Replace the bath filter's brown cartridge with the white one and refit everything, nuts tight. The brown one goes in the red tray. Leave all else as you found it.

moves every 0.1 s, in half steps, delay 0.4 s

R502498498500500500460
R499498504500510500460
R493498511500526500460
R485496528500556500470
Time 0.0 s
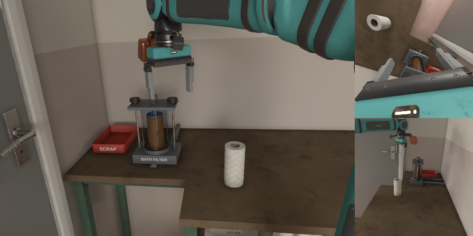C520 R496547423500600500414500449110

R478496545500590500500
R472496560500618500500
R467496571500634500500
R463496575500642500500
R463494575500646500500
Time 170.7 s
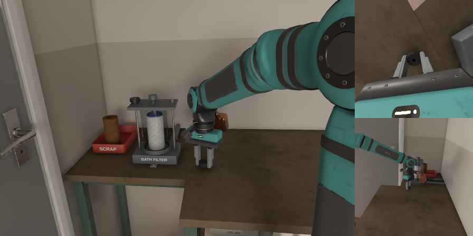C520 R520614439500600500414500550032

R481366512500418500500
R472388520500384500500
R469410524500364500500
R467428526500352500500
R467436526500348500500
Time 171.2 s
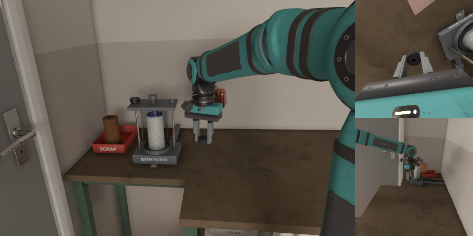C520 R520590440500600500408500539032

R467440526500348500500
R467440526500348500500
R467442526500348500500
R465442527498346500500
R465442527498346500500
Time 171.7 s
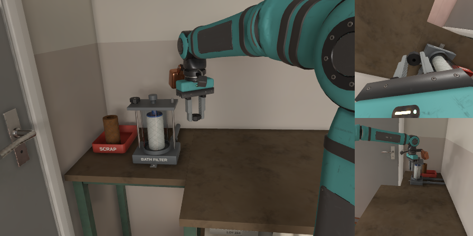C520 R514574445500600500409500459032

R465442527498346500500
R465442527500348500500
R467442526500348500500
R467440526500346500500
R467444526500346500500
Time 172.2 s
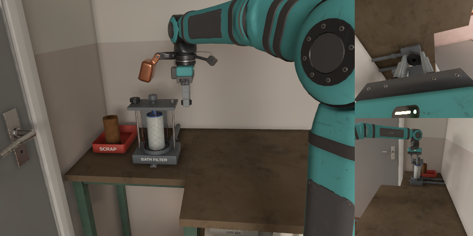C520 R507562451500600500498500400032

R465452527500348500500
R467466526500354500500
R473500522500378500500
R480532517500406500500
R489550507500442500500
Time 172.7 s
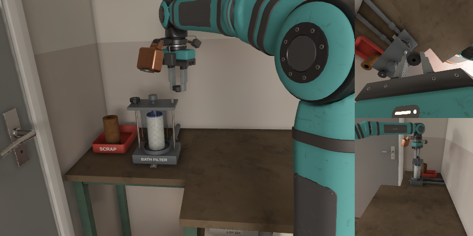C520 R500551456500600500585500447032

R494550503
R498534498
R500516498
hold
hold
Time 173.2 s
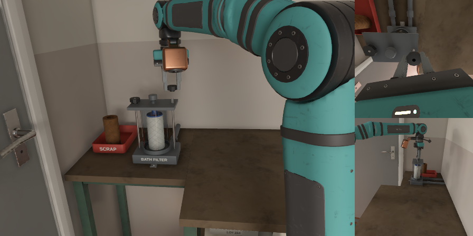C520 R496554460500600500599500515032

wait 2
R500502498
R500506498
R500510498
R502512498
R502512498
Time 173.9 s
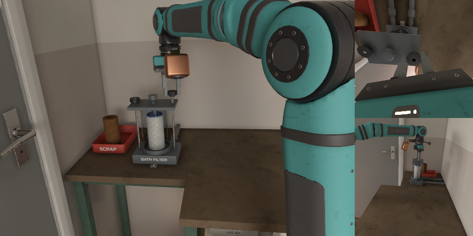C520 R495557460500600500598500517032

R502512498
R500512498
R500514498
R500512498
R500510498
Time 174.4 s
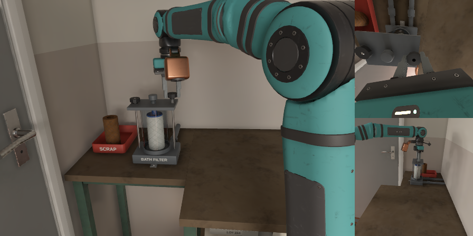C520 R495560460500600500598500517032

R500506498
hold
hold
R502502498500546500500
R502502498500590500500
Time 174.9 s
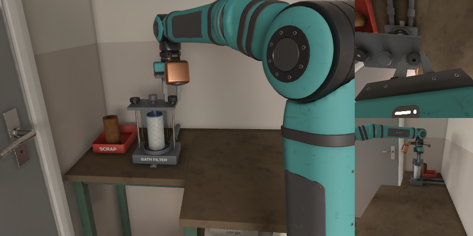C520 R495563460500600500598500517032

R502502498500630500500
R502502498500644500500
R502502498500650500500
R501502496500652500500
R501502496500654500500
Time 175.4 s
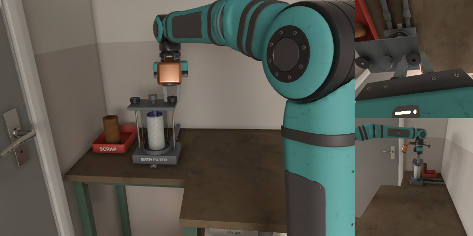C520 R495563460500600500600500492032

R501502496500654500500
R501502496500652500500
R501502496500652500500
R501502496500652500500
R499502496500654500500
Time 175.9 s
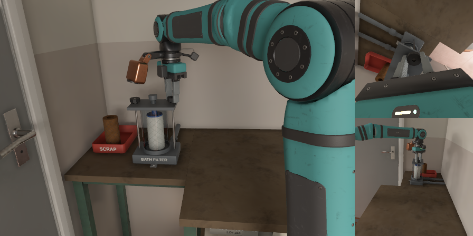C520 R496563460500600500547500412032

R499502496500654500500
R499502496500652500500
R499500496500652500500
R499500496500652500500
R499500496500654500500
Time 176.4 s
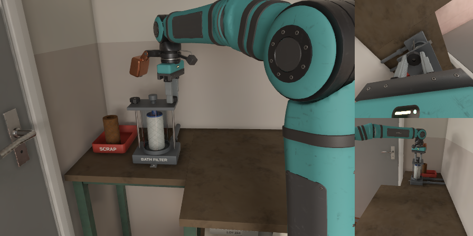C520 R496563460500600500449500414032

R500500498500654500500
R498500498500652500500
R498500498500652500500
R498500498500652500500
R500500498500652500500
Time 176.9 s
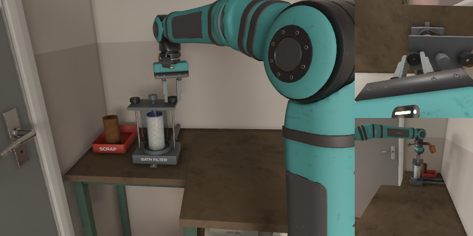C520 R495563460500600500400500498032

R500500498500652502500
R500500500500654502500
R500500500500654502500
R500500500500654500500
R500500500500652500500
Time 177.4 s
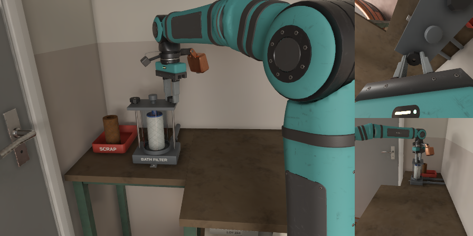C520 R495563460500600500446500584032

R502500500500652500500
R502500500500632500500
R502500498500590500500
hold
hold
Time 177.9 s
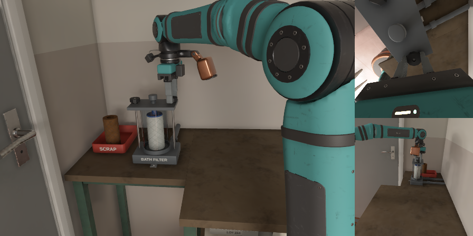C520 R495563460500600500543500590032

R500500498
hold
hold
R500500498500502500511
hold
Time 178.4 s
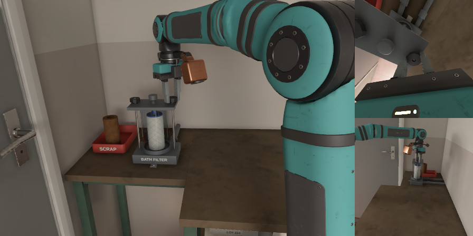C520 R495563460500600500581500559032

hold
hold
R502496498502480500500
R502496498502438500500
R502498498500398500500
R500498498500370500500
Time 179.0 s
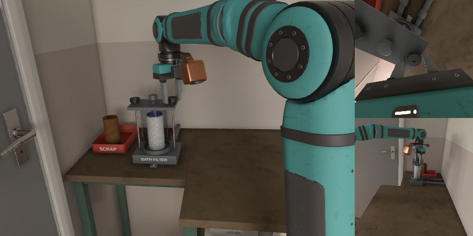C520 R495563460500600500581500558043

R500498498500360500500
R500496498500356500500
R502496498500354500500
R502496498500354500500
R502498498502354500500
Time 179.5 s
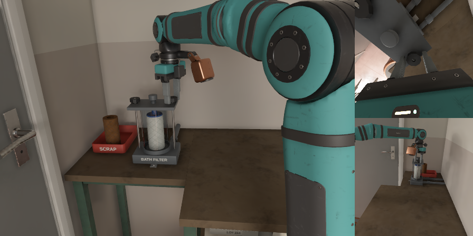C520 R495563460500600500558500581043

R499498496502354502500
R499498496502354502500
R499498496500354500500
R502498498500356500500
R502498498500356500500
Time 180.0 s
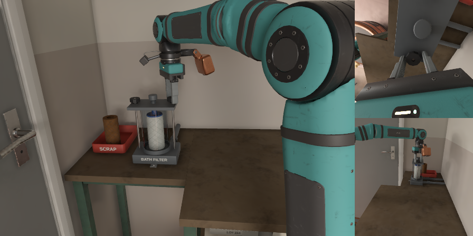C520 R495563460500600499466501594043

R502496498500354500500
R502496498500354502500
R500496498500354502500
R500498498500354502500
R500498498500354500500
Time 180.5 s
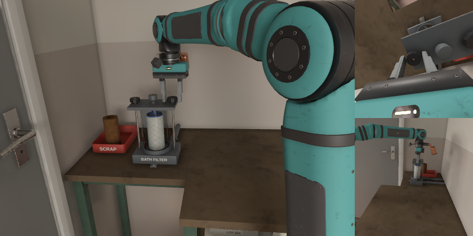C520 R495563460500600500401500514043

R502498498500354500500
R502496498500356500500
R502496498500356500500
R500496498500354500500
R500498498500354500500
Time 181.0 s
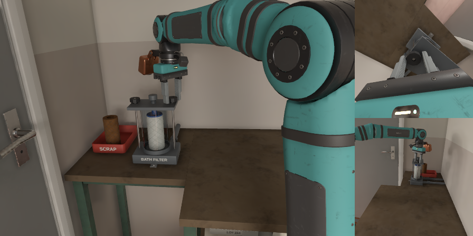C520 R495563460500600500434500425043

R500498498500374500500
R502498498500416500500
hold
R502498498500484500500
R500498498500496500460
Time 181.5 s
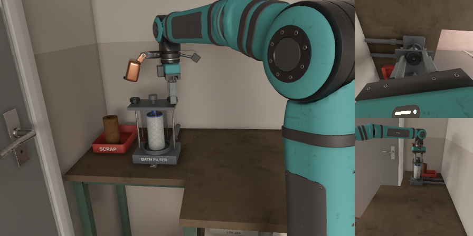C520 R495563460500600500525500403043

R500498498500498500460
R500498498500500500460
hold
R500498498500520500500
R500498498500562500500
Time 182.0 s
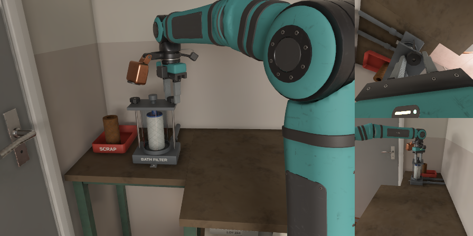C520 R496563460500600500559500419040

R500498498500602500500
R500498498500630502500
R500498498500640502500
R500498498500644502500
R500498498500644500500
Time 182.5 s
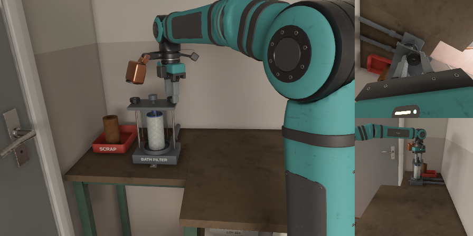C520 R496563460500600500545500411032

R500498498500646500500
R500498498500646502500
R500498498500646502500
R500498498500646500500
R500498498500646500500
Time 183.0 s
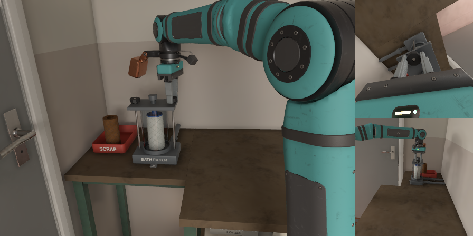C520 R496563460500600500454500411032

R500498498500646500500
R500498498502646500500
R500498498502644500500
R500498498500644500500
R502498498500646500500
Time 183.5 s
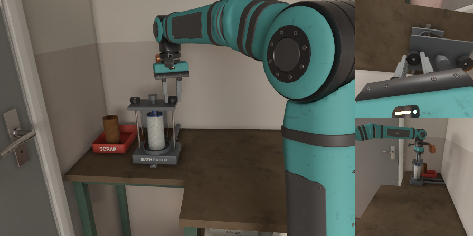C520 R495563460500600500401500489032

R502498498500646500500
R502498498500646500500
R502498498500646500500
R502498498500646500500
R502498498500646500500
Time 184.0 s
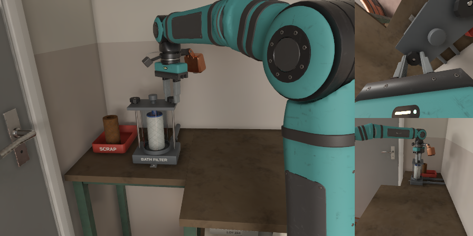C520 R495563460500600500435500576032

R502498498500646500500
R502498498500646500500
R502498498500626500500
R502498498500584500500
R502498498500544500500
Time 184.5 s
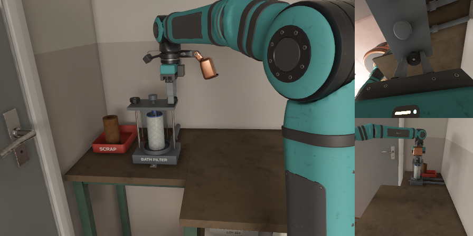C520 R495563460500600500527500596032

hold
hold
hold
hold
R502498498500498500511
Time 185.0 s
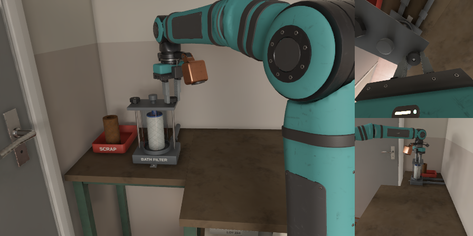C520 R495563460500600500580500559032

hold
hold
hold
R500498498500480500500
R500498498500440500500
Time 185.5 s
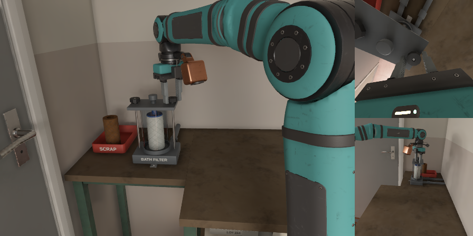C520 R496563460500600500581500558043

R500496498500398500500
R500496498500372500500
R500496498502360500500
R500498498502356500500
R501498496502354500500
R501498496502354500500
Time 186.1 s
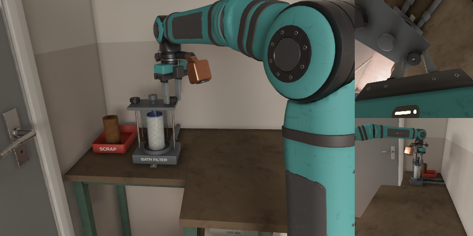C520 R495563460500600500565500576043

R502498498500354500500
R500498498500354500500
R500498498500354500500
R500498498502354500500
R502496498502354500500
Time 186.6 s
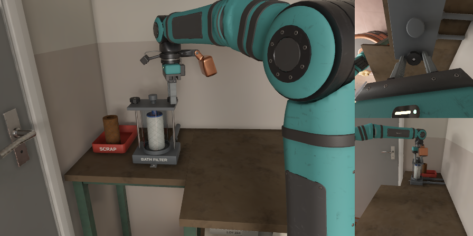C520 R495563460500600500475500597043

R502496498502356500500
R500498498500356500500
R500498498500356500500
R500498498500354502500
R502498498500354502500
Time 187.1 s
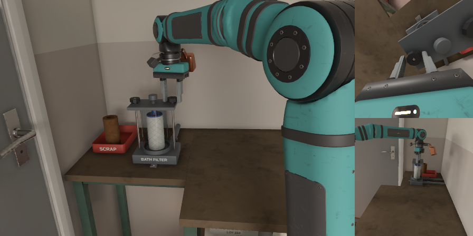C520 R495563460500600500405500533043

R502498498500354502500
R502498498500354500500
R500498498500354500500
R500496498500354500500
R500496498500354500500
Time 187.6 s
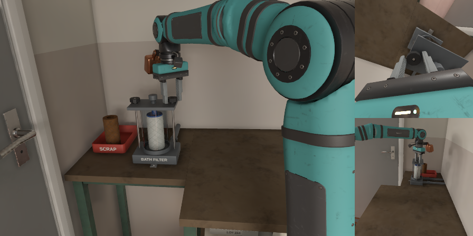C520 R495563460500600500420500440043

R500498498500354500500
R500498498500374500500
R500498498500416500500
hold
hold
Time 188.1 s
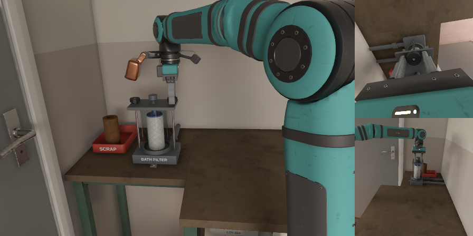C520 R495563460500600500506500400043

R502498498500496500460
R502498498500498500460
R502498498500500500467
hold
R502498498500520500500
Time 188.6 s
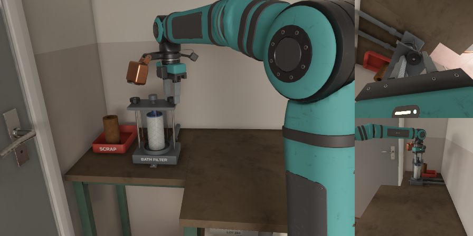C520 R495563460500600500558500419043

R502498498500562500500
R502498498500602500500
R502498498500630500500
R502498498500640500500
R502498498500644500500
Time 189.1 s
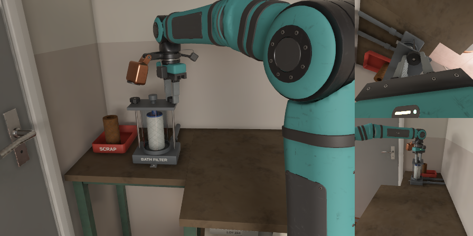C520 R495563460500600500557500418032

R502498498500646500500
R502498498500646500500
R502498498500646500500
R502498498500646500500
R502498498500648502500
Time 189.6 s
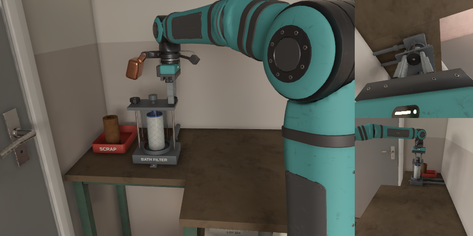C520 R495563460500600500473500404032

R502498498500648502500
R502498498500646502500
R502498498500646502500
R500498498500646502500
R500498498500646500500
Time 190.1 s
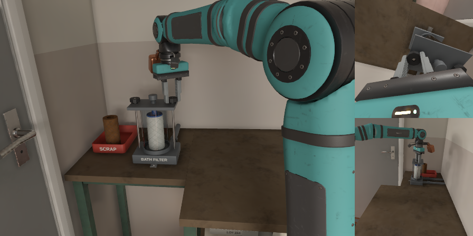C520 R495563460500600500405500469032

R500498498500646500500
R500498498500646500500
R500498498500646500500
R500498498500646500500
R500498498500646500500
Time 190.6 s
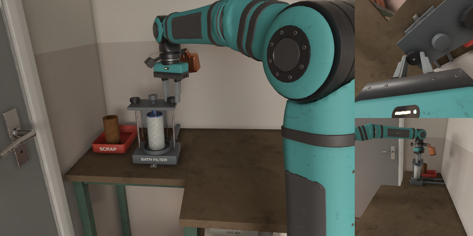C520 R495563460500600500416500554032

R500498498500646500500
R500498498500646500500
R500498498500646500500
R500498498500626500500
R500498498500584500500
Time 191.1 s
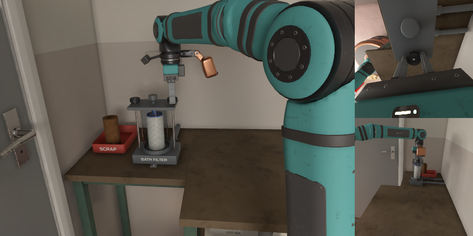C520 R495563460500600500508500600032

R500498498500544500500
hold
hold
hold
hold
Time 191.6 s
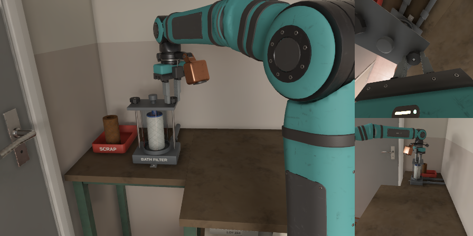C520 R495563460500600500579500562032

R500498498500500500511
hold
hold
hold
R502496498502480500500
R502496498502440500500
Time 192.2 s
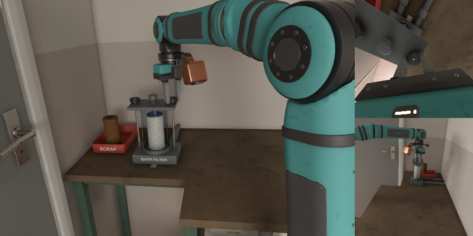C520 R495563460500600500581500559034

R502498498500398500500
R500498498500370500500
R500498498500360500500
R500498498502356500500
R502498498502354500500
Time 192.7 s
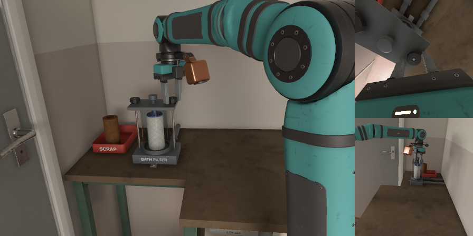C520 R495563460500600500571500571043

R502498498502354500500
R500498498500354500500
R500496498500354500500
R500496498500354500500
R502498498502354500500
